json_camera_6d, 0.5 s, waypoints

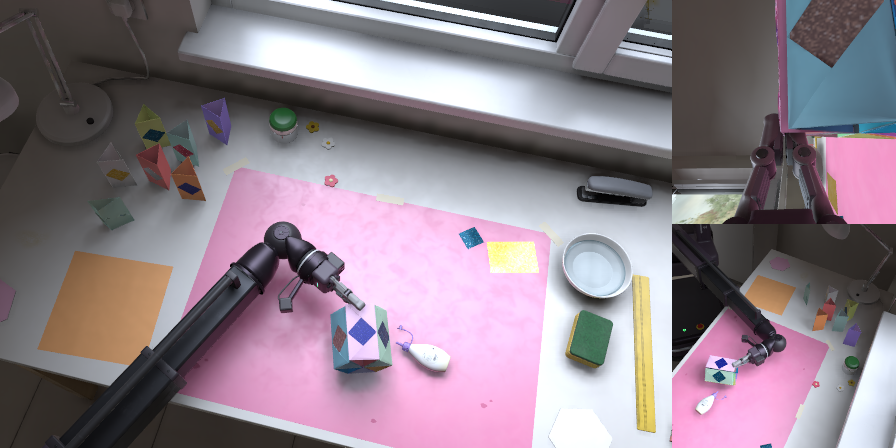R 41 149 1127, 74 60 -31, 0 46 89, 1. Camera 1174, 1 -44 -90
{"arm": {"position": [0.041, 0.149, 1.127], "rotation": [-0.675, 0.655, -0.339, -0.002, 0.458, 0.889], "gripper": 0.001}}

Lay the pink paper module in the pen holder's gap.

{"arm": {"position": [0.040, 0.151, 1.130], "rotation": [-0.668, 0.667, -0.330, -0.003, 0.440, 0.898], "gripper": 0.013}}
